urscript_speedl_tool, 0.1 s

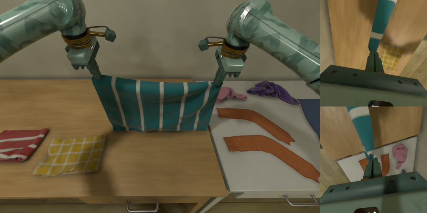R 209 295 426, 0 98 21, 1 -21 98, 3. L -220 267 424, -1 98 21, 0 21 -98, 1. Base. Head 0 45. Camera 1410, 0 71 71, 100 0 0

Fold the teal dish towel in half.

speedl(in_tool([0.000, -0.111, 0.045, 0.00, 0.00, 0.00]), a=5) # right
rq_move(248) # right
speedl(in_tool([0.000, 0.118, 0.046, 0.00, 0.00, 0.00]), a=5) # left
rq_move(251) # left
set_base([0.000, 0.000, 0.00])
set_head([0.00, 0.00])
